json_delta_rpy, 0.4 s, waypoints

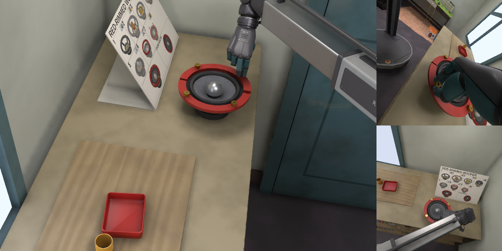R 610 -407 120, -1 0 -100, -11 99 0, 9, tips 15 35 121, 23 58 122, 6 61 122, -8 29 64, -17 31 56. Base. Camera 366 819 1059, 23 -68 -70, -92 -37 7

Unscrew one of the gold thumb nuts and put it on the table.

{"arm": {"position": {"x": 2.1, "y": 2.6, "z": 8.8}, "rotation": {"roll": -0.3, "pitch": 0.3, "yaw": -14.4}, "grip": 0.00, "thumb": {"thumb_x": 0.0, "thumb_y": 7.5, "thumb_z": -2.5}, "index": {"index_x": -0.5, "index_y": -3.5, "index_z": -0.9}, "middle": {"middle_x": -0.1, "middle_y": -4.5, "middle_z": -1.3}, "ring": {"ring_x": -0.2, "ring_y": 0.2, "ring_z": -1.7}, "little": {"little_x": 0.5, "little_y": 0.0, "little_z": 1.1}}, "base": {"forward": 0.1, "left": -0.1, "turn_left": 0.0}}
